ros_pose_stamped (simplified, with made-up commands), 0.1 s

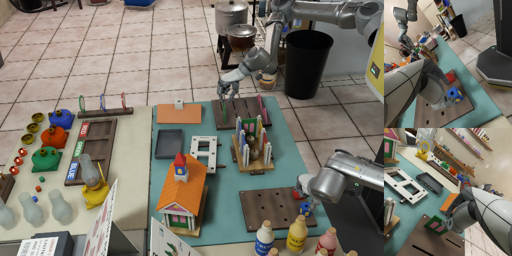R 658 -218 133, 12 0 -99, 99 -1 12, 4, tips 16 36 134, 17 65 136, 7 47 81, -11 43 72. L 460 321 78, 0 0 -100, 0 100 0, 22, tips 14 -24 134, 16 -77 135, 7 -47 80, -11 -44 71. Base. Camera 843 1014 1008, -2 -77 -64, -100 6 -5
right_pose: {position: {x: 0.6581, y: -0.2184, z: 0.1331}, orientation: {x: 0.708, y: 0.703, z: 0.042, w: 0.045}}
right_gripper: {position: 0.0036}
right_thumb: {thumb_x: 0.0162, thumb_y: 0.0363, thumb_z: 0.1343}
right_index: {index_x: 0.0172, index_y: 0.0653, index_z: 0.1357}
right_middle: {middle_x: 0.0070, middle_y: 0.0470, middle_z: 0.0805}
right_ring: {ring_x: -0.0107, ring_y: 0.0434, ring_z: 0.0719}
left_pose: {position: {x: 0.4596, y: 0.3214, z: 0.0780}, orientation: {x: -0.002, y: 1.000, z: -0.001, w: 0.001}}
left_gripper: {position: 0.0223}
left_thumb: {thumb_x: 0.0141, thumb_y: -0.0236, thumb_z: 0.1345}
left_index: {index_x: 0.0165, index_y: -0.0774, index_z: 0.1354}
left_middle: {middle_x: 0.0067, middle_y: -0.0469, middle_z: 0.0801}
left_ring: {ring_x: -0.0107, ring_y: -0.0436, ring_z: 0.0709}
base: {forward: 0.0000, left: 0.0000, turn_left: 0.000}

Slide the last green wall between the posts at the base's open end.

right_pose: {position: {x: 0.6638, y: -0.2282, z: 0.1173}, orientation: {x: 0.708, y: 0.703, z: 0.043, w: 0.045}}
right_gripper: {position: 0.0000}
right_thumb: {thumb_x: 0.0172, thumb_y: 0.0408, thumb_z: 0.1343}
right_index: {index_x: 0.0172, index_y: 0.0597, index_z: 0.1357}
right_middle: {middle_x: 0.0065, middle_y: 0.0470, middle_z: 0.0803}
right_ring: {ring_x: -0.0107, ring_y: 0.0434, ring_z: 0.0721}
left_pose: {position: {x: 0.4598, y: 0.3218, z: 0.0780}, orientation: {x: -0.002, y: 1.000, z: -0.002, w: 0.001}}
left_gripper: {position: 0.0225}
left_thumb: {thumb_x: 0.0147, thumb_y: -0.0242, thumb_z: 0.1345}
left_index: {index_x: 0.0166, index_y: -0.0770, index_z: 0.1355}
left_middle: {middle_x: 0.0071, middle_y: -0.0472, middle_z: 0.0803}
left_ring: {ring_x: -0.0107, ring_y: -0.0436, ring_z: 0.0710}
base: {forward: 0.0000, left: 0.0001, turn_left: 0.000}
